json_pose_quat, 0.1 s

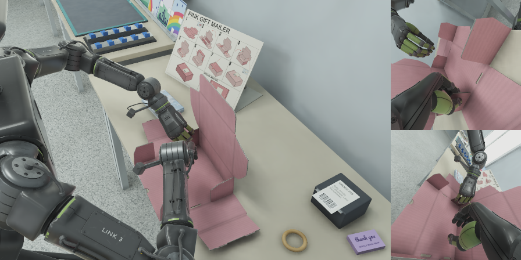R 435 -53 911, 28 -2 -96, 25 97 6, 26, tips 15 26 124, 21 67 125, 4 67 125, -12 68 121, -27 70 109. L 512 131 843, 52 -3 -86, 13 99 4, 0, tips 17 -41 124, 24 -54 127, 5 -52 125, -12 -50 121, -28 -49 109. Base. Camera 149 -746 1733, 32 68 -66, 90 -43 -1
{"right": {"position": [0.435, -0.053, 0.911], "rotation": [0.142, 0.127, 0.982, 0.011], "gripper": 0.026, "thumb": [0.015, 0.026, 0.124], "index": [0.021, 0.067, 0.125], "middle": [0.004, 0.067, 0.125], "ring": [-0.012, 0.068, 0.121], "little": [-0.027, 0.070, 0.109]}, "left": {"position": [0.512, 0.131, 0.843], "rotation": [0.268, 0.066, 0.961, 0.001], "gripper": 0.000, "thumb": [0.017, -0.041, 0.124], "index": [0.024, -0.054, 0.127], "middle": [0.005, -0.052, 0.125], "ring": [-0.012, -0.050, 0.121], "little": [-0.028, -0.049, 0.109]}, "base": [0.000, 0.000, 0.000]}

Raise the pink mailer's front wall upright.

{"right": {"position": [0.404, -0.085, 0.915], "rotation": [0.246, 0.055, 0.968, -0.004], "thumb": [0.015, 0.026, 0.125]}, "left": {"position": [0.513, 0.133, 0.833], "rotation": [0.264, 0.067, 0.962, 0.005], "thumb": [0.020, -0.068, 0.111], "index": [0.019, -0.034, 0.118], "middle": [0.005, -0.046, 0.122], "ring": [-0.012, -0.049, 0.120], "little": [-0.028, -0.050, 0.109]}}
